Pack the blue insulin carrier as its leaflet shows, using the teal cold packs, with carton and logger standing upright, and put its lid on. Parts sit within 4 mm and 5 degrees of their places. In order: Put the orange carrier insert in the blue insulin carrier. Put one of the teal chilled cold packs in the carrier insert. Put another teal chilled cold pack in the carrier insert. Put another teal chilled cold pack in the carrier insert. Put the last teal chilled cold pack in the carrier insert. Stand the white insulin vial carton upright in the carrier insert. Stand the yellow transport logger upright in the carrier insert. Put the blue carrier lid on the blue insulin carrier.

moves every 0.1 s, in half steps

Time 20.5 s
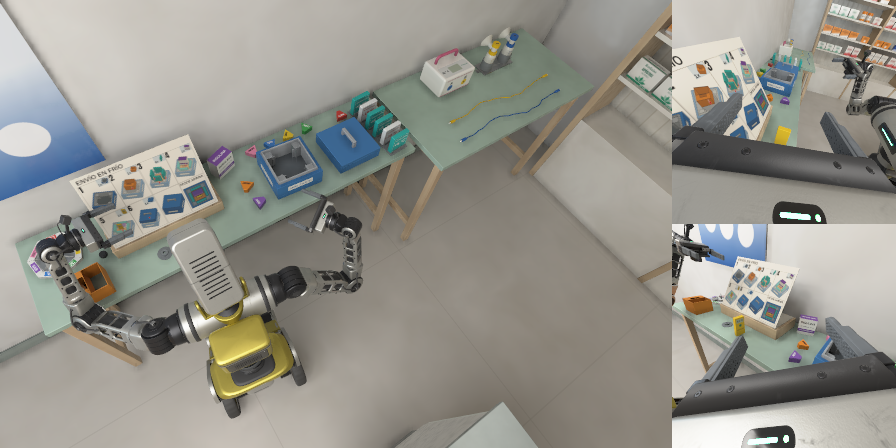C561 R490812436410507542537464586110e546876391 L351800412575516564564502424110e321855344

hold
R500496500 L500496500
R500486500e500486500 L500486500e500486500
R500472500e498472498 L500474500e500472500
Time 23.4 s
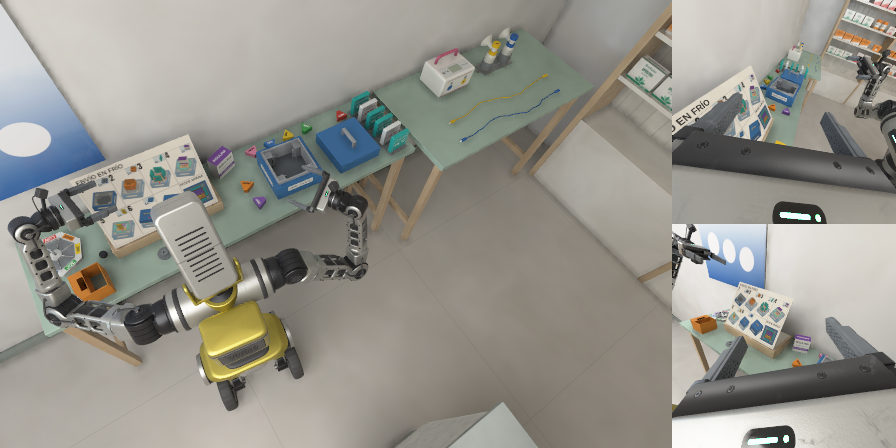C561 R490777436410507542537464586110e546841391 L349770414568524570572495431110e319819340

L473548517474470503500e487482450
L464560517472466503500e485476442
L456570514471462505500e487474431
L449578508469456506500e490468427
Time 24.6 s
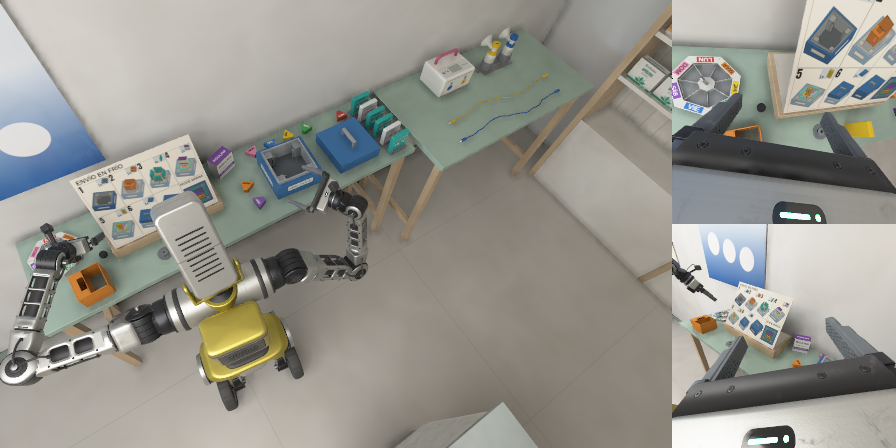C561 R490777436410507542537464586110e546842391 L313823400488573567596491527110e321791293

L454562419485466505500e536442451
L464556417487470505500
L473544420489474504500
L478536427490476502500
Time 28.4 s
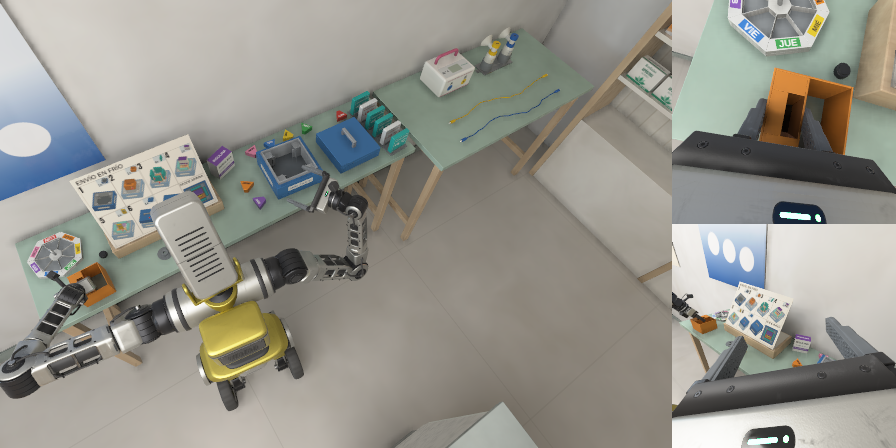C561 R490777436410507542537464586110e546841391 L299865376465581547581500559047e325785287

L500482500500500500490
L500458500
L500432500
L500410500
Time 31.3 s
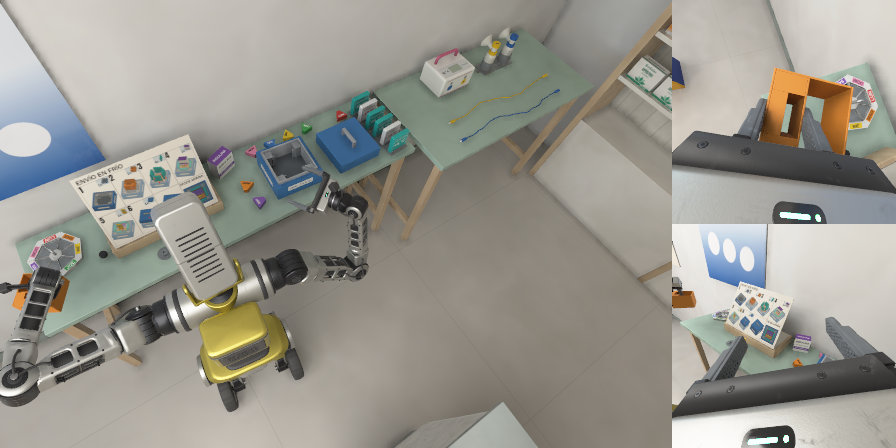C561 R491777435410508542537464586110e546841390 L289827348441581497495500600047e334771280

B465500500
B453500500
B445500500
B441500500
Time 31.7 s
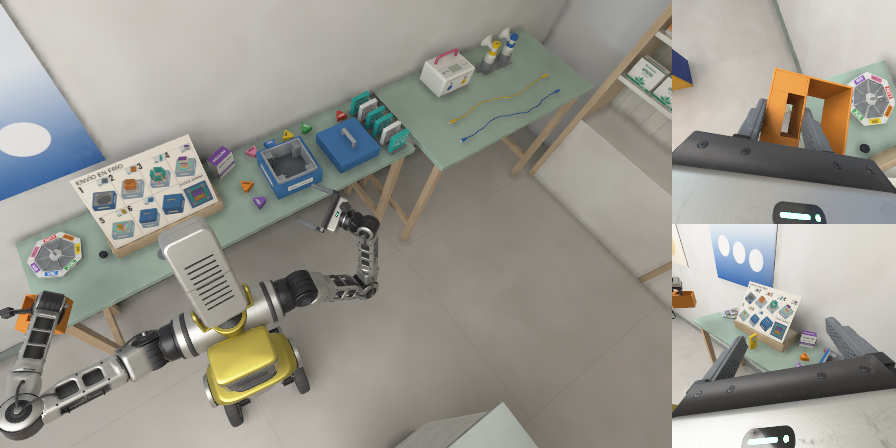C561 R500777415410507542537464586110e554841373 L298826329441581497495500600047e342771263

B442500500
B446500500
B454500500
B465500500
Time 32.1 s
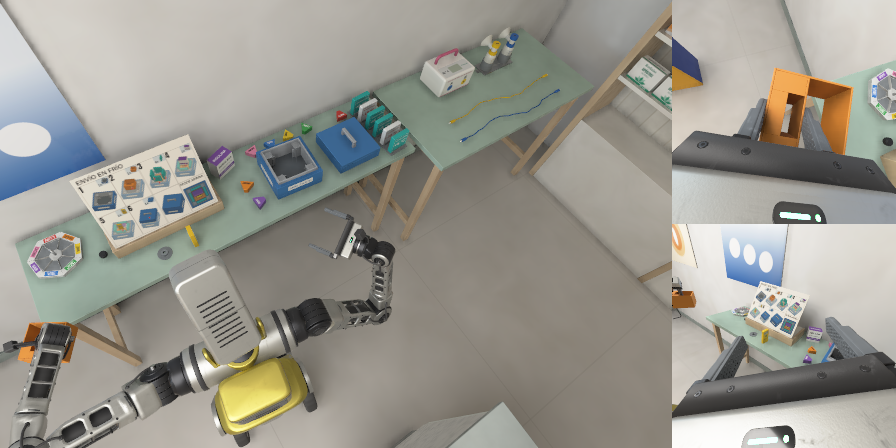C561 R510777394410507542537464586110e564841352 L308826308441581498495500600047e352771241

B478500500
B492500499
B500500494
B502500484
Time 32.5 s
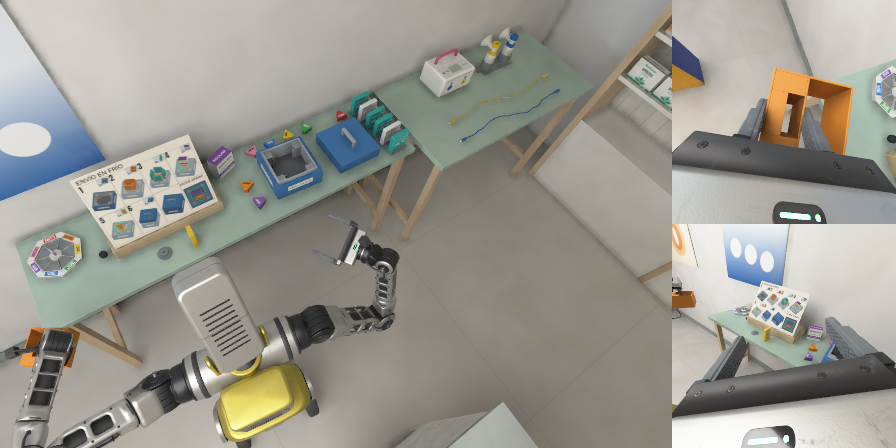C561 R512777391410507543538464585110e567841346 L309826307441581498496500600047e354771237

B500500472
R504500497 L502498500 B499500461
B499500452
R502500500 L501498504 B500500444
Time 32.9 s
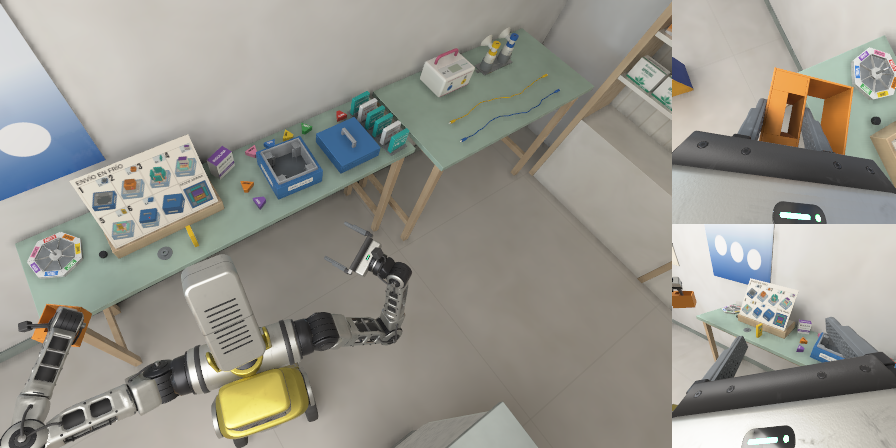C561 R525777384416507554549464580110e572842334 L312826327441581505509500600047e349771250

B500500436
B500500430
L502500500500502500500 B499500426
B500500424
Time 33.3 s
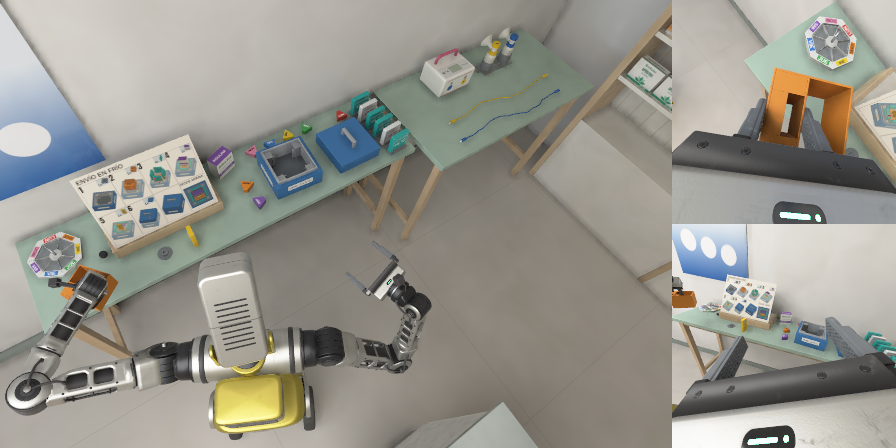C561 R541777371428507569563464569110e579842311 L322826355444581516528500596047e342771275

B500500422
R500500500 L500498502 B500500422
B500500425
B500500429
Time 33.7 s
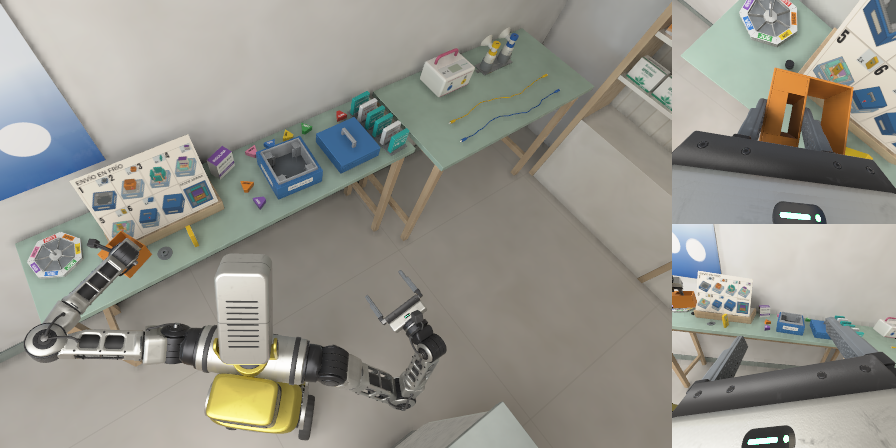C561 R560777348449507585579464550110e580842284 L344826390450581531552500585047e342771305

B500500434
B500500440
B500500448
L500500498 B500500457
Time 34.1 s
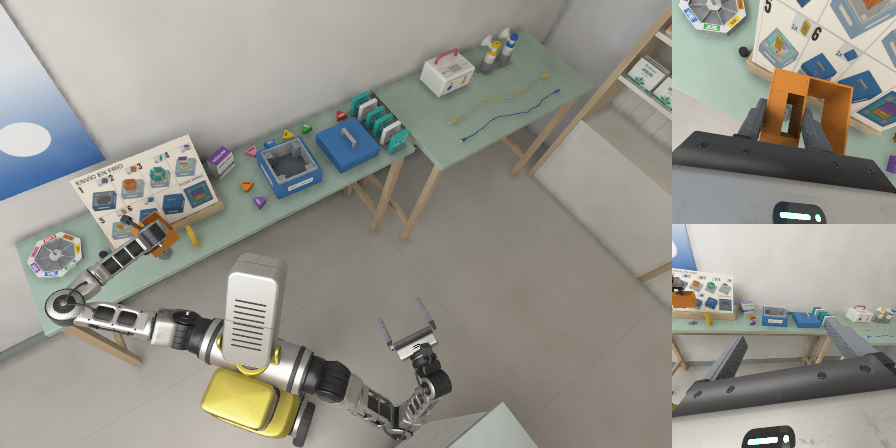C561 R567777333463507593586464537110e577842263 L361826408455581538565500576047e347771327

B500500467
R500500502 L498498498 B500500477
B500500489
R498500502 L498500498500498500500 B500500497
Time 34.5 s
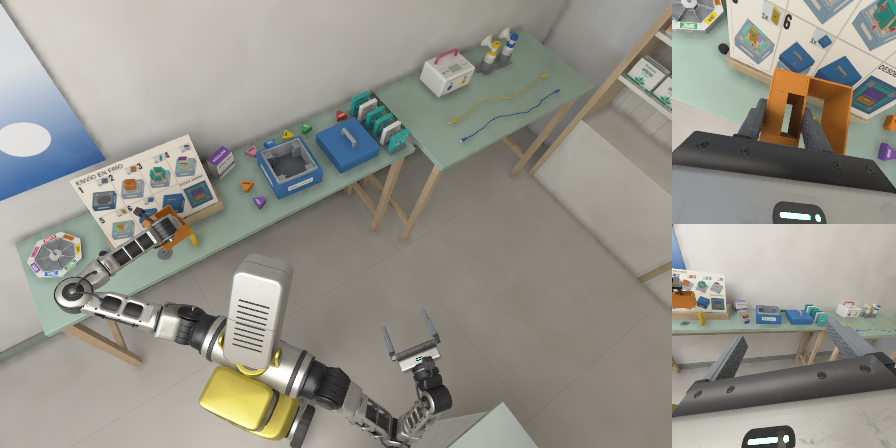C561 R570777325470507595588464531110e574842254 L370826416458581542571500571047e350771336

B500500499
B500500497
B500500495
B500500494
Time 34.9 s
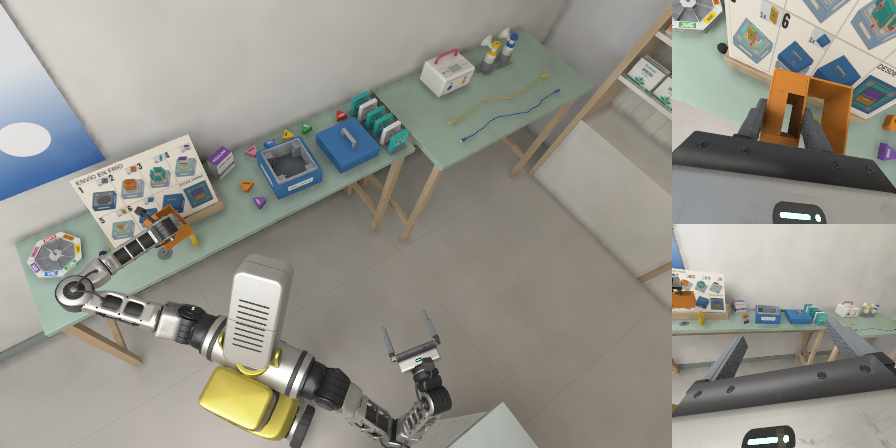C561 R570777325470507595588464530110e574842254 L370826416458581541571500571047e350771337

B500500493
B500500491
B500500489
B500500488
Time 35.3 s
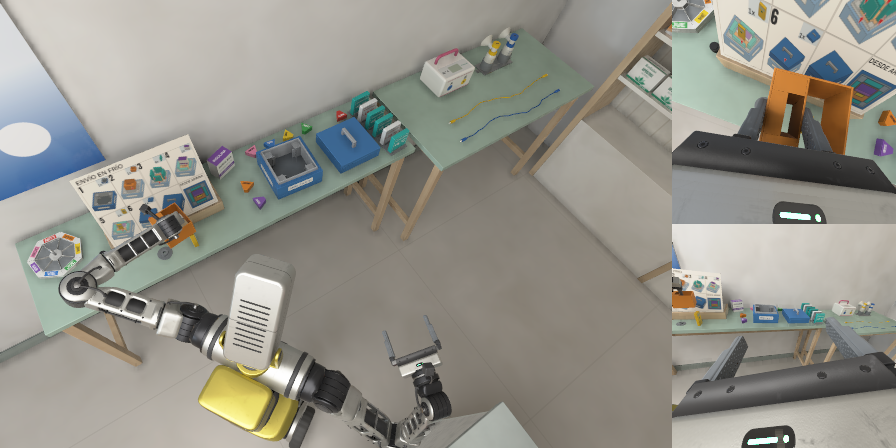C561 R571777321473507596589464527110e573841251 L374826419460581543573500569047e351771340

L500498500 B500500488
B500500487
B500500486
B500500484
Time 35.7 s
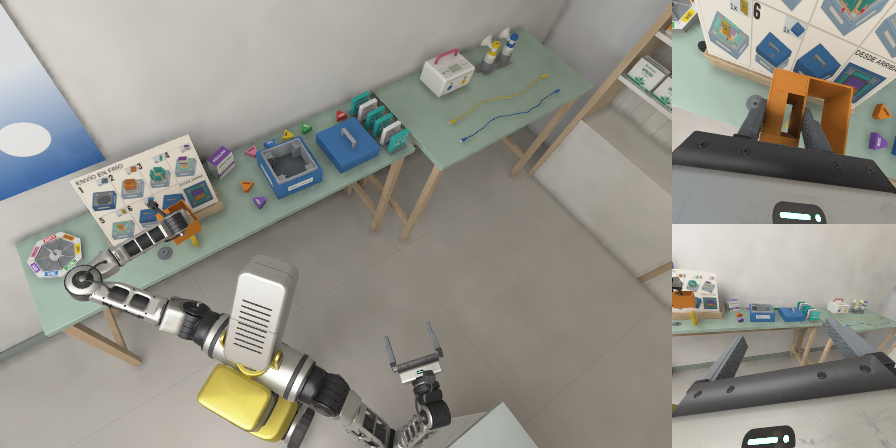C561 R572777317477507597590464524110e571842246 L380826423461581544576500566047e353771344

B500500484
B500500484
B500500483
B500500482
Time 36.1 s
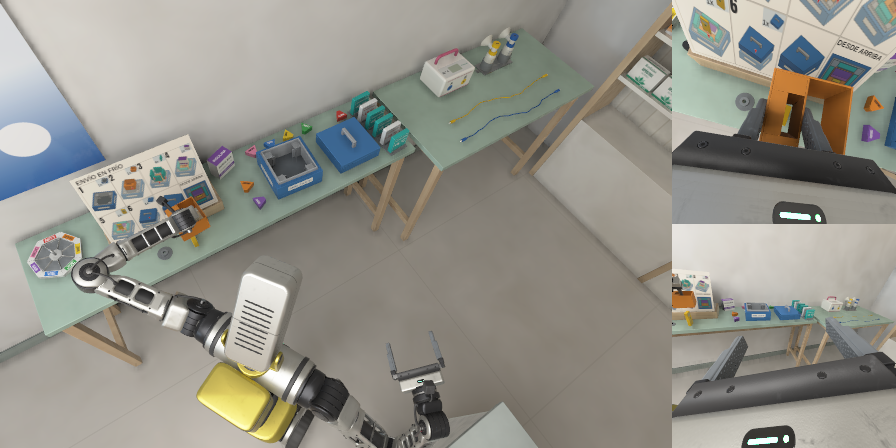C561 R574777311483507598591464519110e569842241 L387826427464581546579500562047e356771350

B500500482
B500500483
B500500483
B500500483
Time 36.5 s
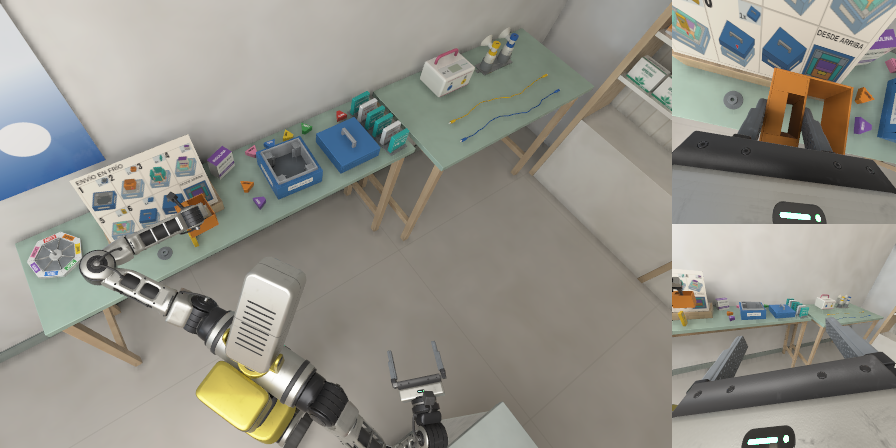C561 R575777306488507599592464514110e566842236 L394826431466581548582500557047e359771356

B500500483
B500500484
B500500484
B500500485
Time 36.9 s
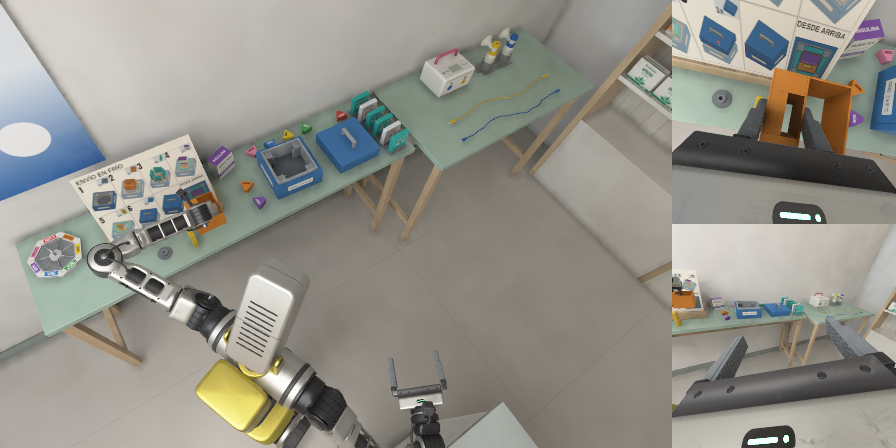C561 R575777300493507599593464509110e563842231 L401826435469581550585500553047e363771361

B500500486
B500500487
B500500488
B500500489
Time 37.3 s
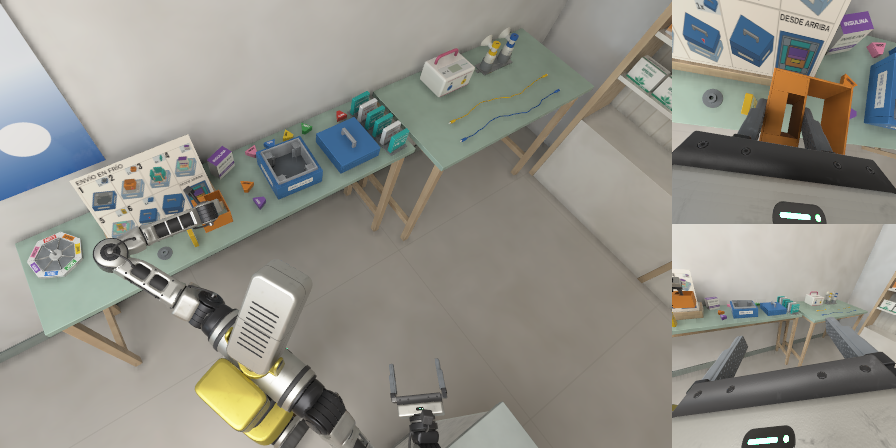C561 R575777296497507600593464506110e561842227 L407826437471581551587500550047e366771365

B500500490
B500500492
B500500493
B500500495
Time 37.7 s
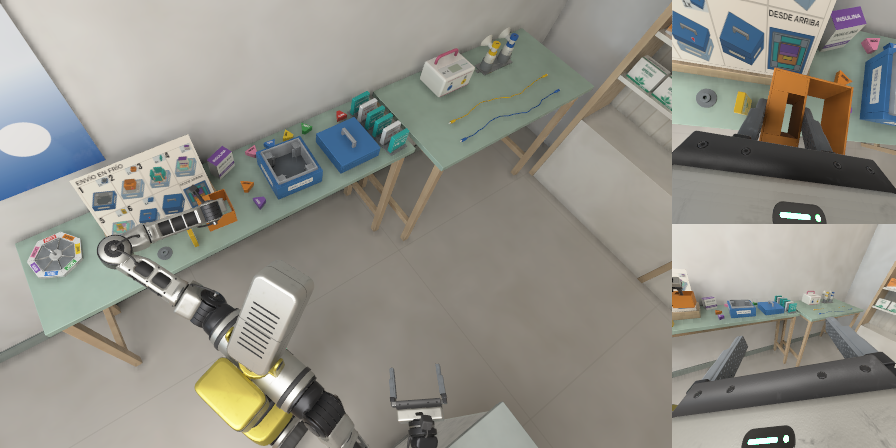C561 R575777293499507600593464504110e559842224 L410826438472581552588500548047e368771368

B500500496
hold
hold
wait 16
B501500500
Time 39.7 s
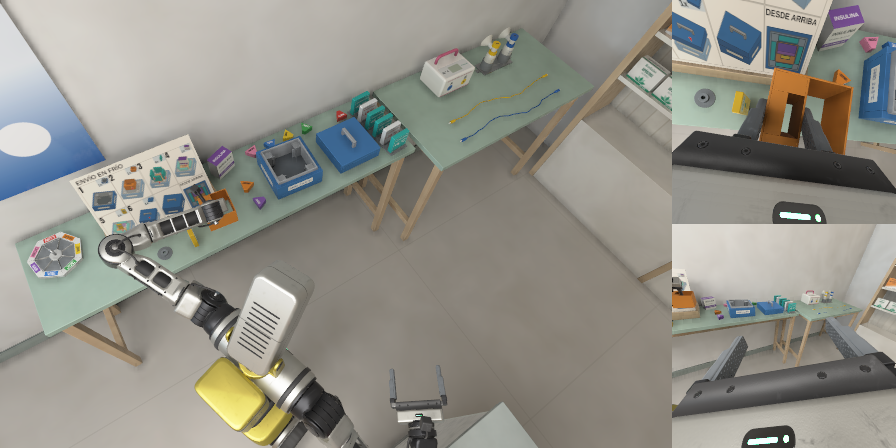C561 R575777293499507600593464503110e558842223 L411826439472581552588500547047e368771368

B505500499
B510500498
B516500497
B521500496
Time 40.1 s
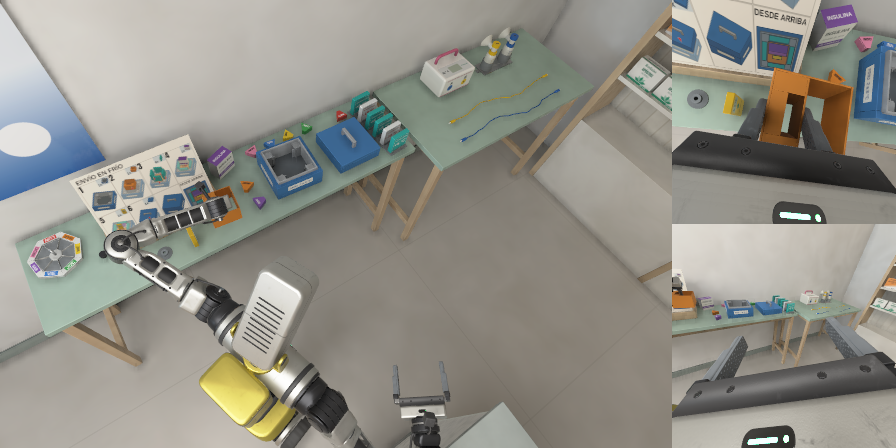C561 R579777296500507600593464502110e561842226 L415826443473581552589500547047e371771372

B526500495
B531500495
B536500494
B541500493
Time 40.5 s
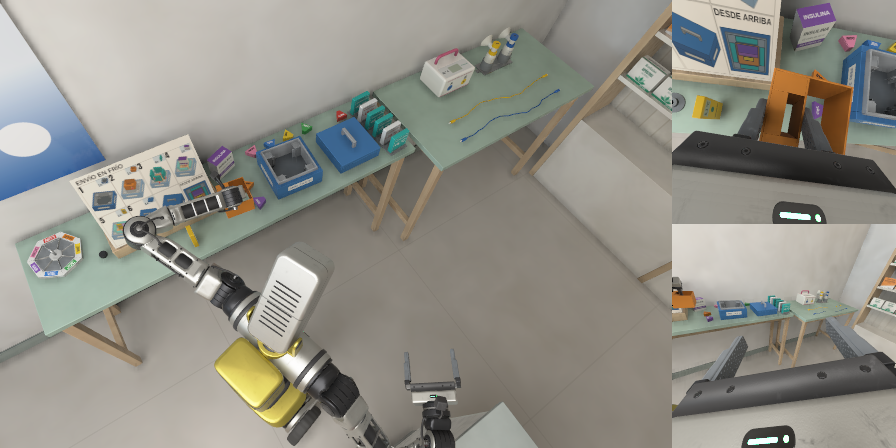C561 R588777305502507600593464501110e568842235 L427826455474581553589500545047e381771384

B545499492
B549499491
B552499490
B556500489
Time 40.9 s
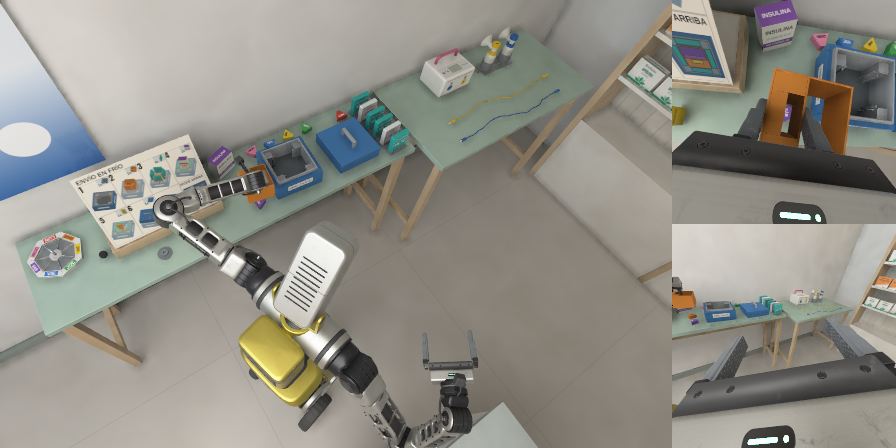C561 R603777318505507600593464498110e580842248 L446826472475581553591500542047e398771402

B560500489
B563499489
B565499488
B567499488
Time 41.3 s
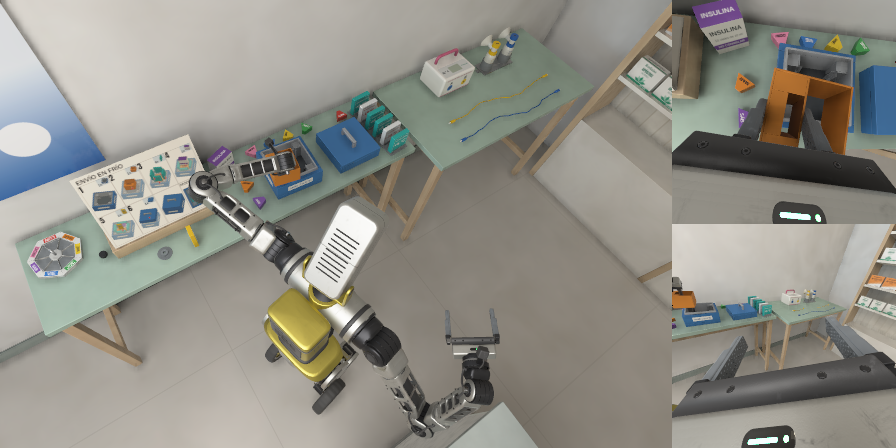C561 R622777334508507599593464495110e597842265 L471826494477581554592500539047e419771425

B570499487
B572499487
B573500487
B573500487
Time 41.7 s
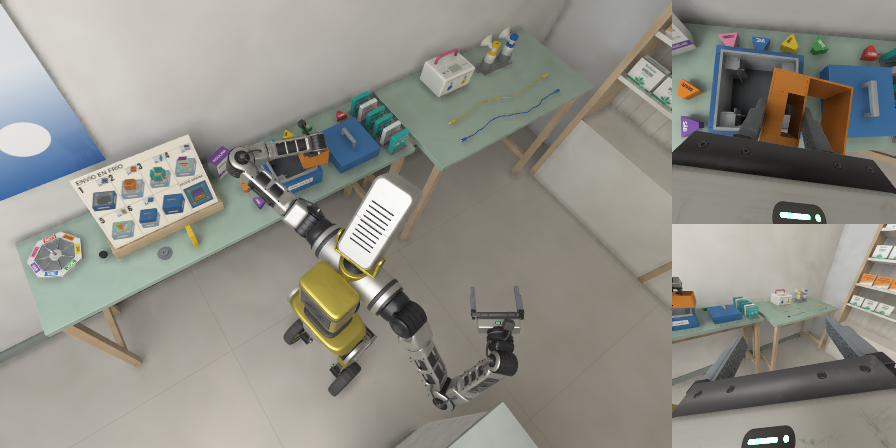C561 R642777350512507599593464492110e616841283 L496826515479581555593500536047e445771451

B573499486
B573499486
B573499487
B573499487
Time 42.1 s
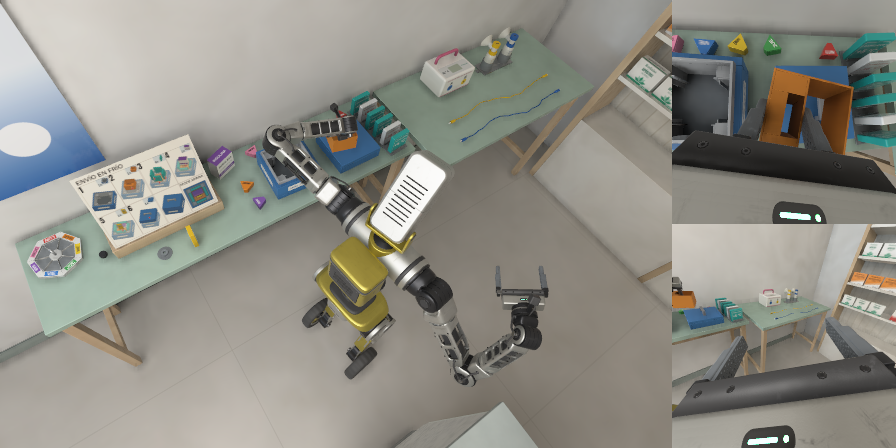C561 R665777367516507598592464488110e637841302 L526826538481581556595500532047e473771476

B572499487
B570499487
B568499488
B566499488
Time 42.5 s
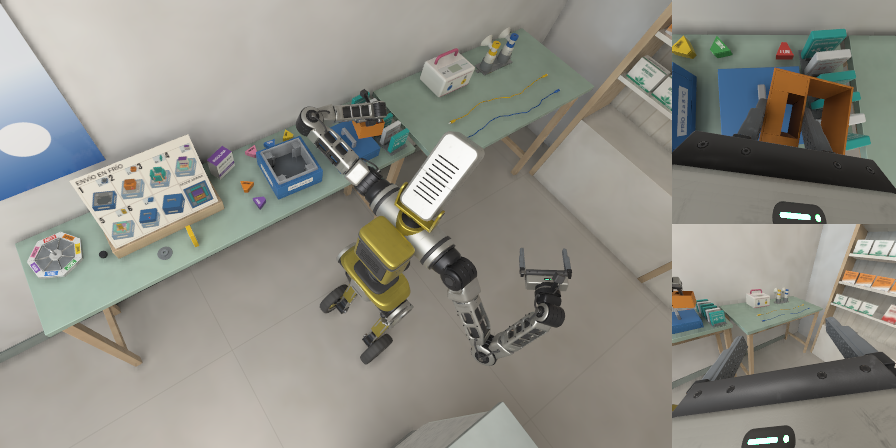C561 R691777385520507598592464484110e657841318 L560826561484581556596500528047e500771499

B563499489
B560500489
B557500490
B553500490
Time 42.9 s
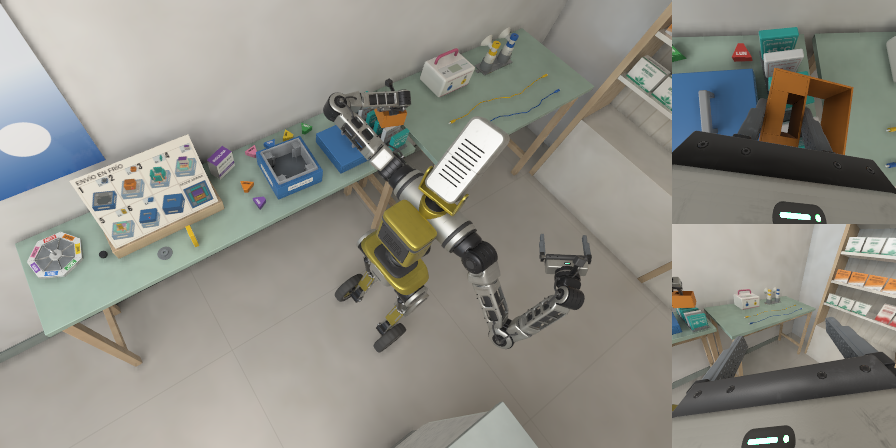C561 R711777397523507597591464481110e676841332 L586826578485581557597500525047e525771518

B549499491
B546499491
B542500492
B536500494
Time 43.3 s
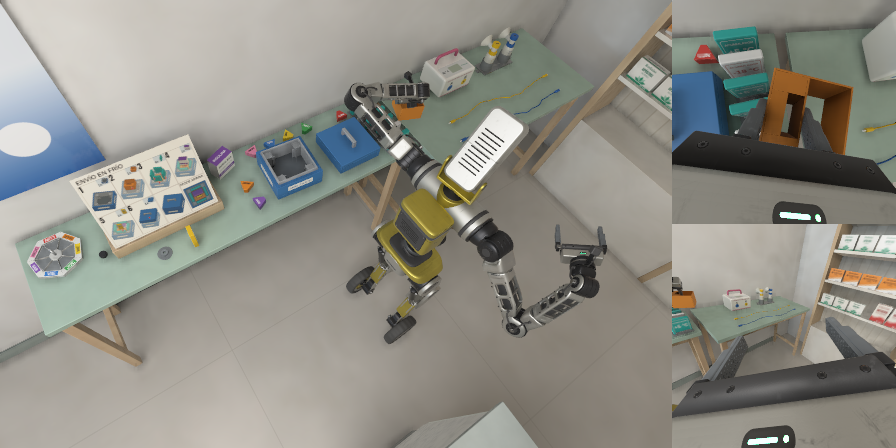C561 R726777406526507596591464478110e690841342 L606826590487581557597500522047e544771532

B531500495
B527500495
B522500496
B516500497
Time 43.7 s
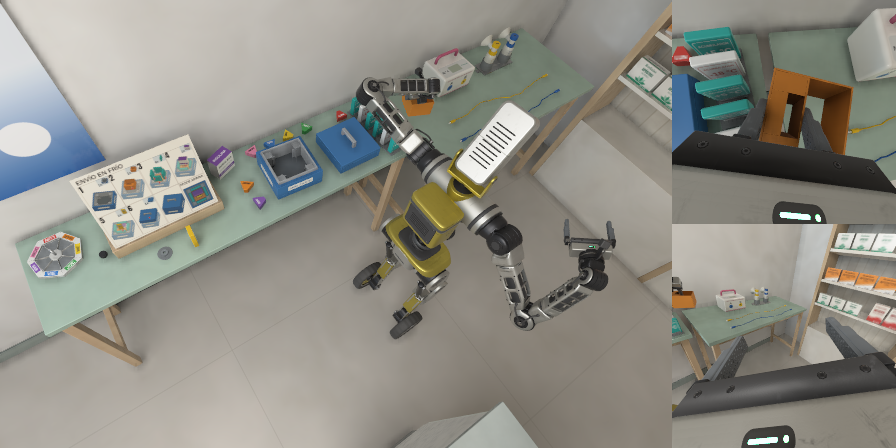C561 R734777410527507596591464477110e698841348 L616826596487581557598500521047e556771540

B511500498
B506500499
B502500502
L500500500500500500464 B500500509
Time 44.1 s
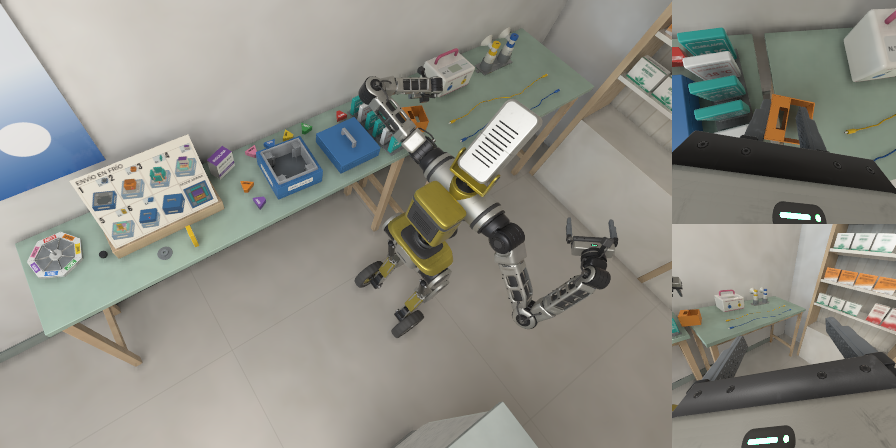C561 R737777412527507596591464477110e701841350 L618826597487581558598500521037e558771542

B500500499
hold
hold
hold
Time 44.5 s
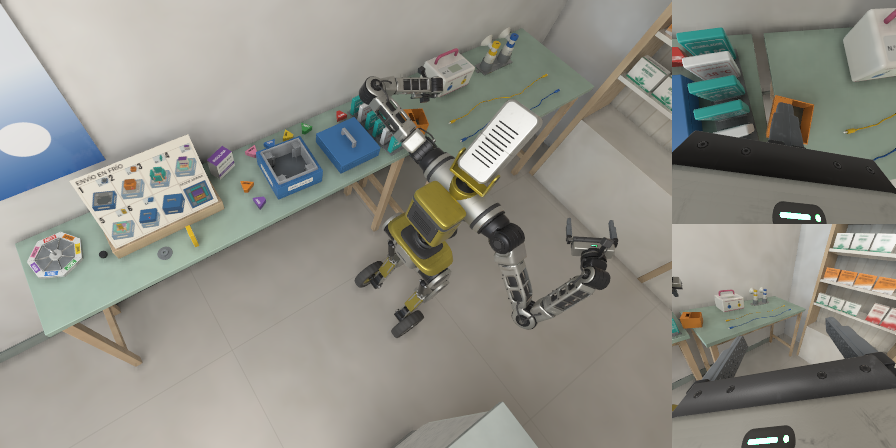C561 R736777411527507596590464477110e701842350 L619826597488581558598500521000e559771542

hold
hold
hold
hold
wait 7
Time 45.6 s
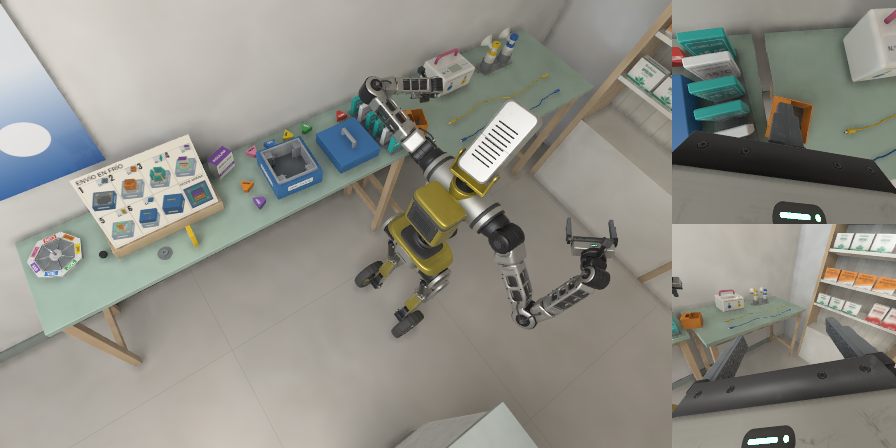C561 R736777411527507596590464477110e701842350 L619826597488581558598500521000e559771542

L501508508500512500528
L505514515500524500500
L505514515500532500500
L506512513500536500500
